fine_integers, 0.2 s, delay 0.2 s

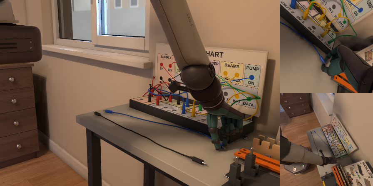R 524 -343 16, 0 -14 -99, 100 1 0, 9, tips 15 30 124, 15 63 125, 6 44 75, -10 40 66, -22 39 60. Base. Camera -98 -701 332, 64 73 -25, 75 -66 1
52373,-34287,1631,21426,21563,-1447,897,1516,2965,12424,1520,6344,12483,641,4379,7451,-989,3987,6606,-2172,3901,5976,0,0,0

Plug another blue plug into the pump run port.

51203,-31512,1684,21436,21565,-1479,136,1534,3688,12308,1581,5707,12379,635,4364,7465,-988,4037,6549,-2142,3914,5938,-4,-3,-1
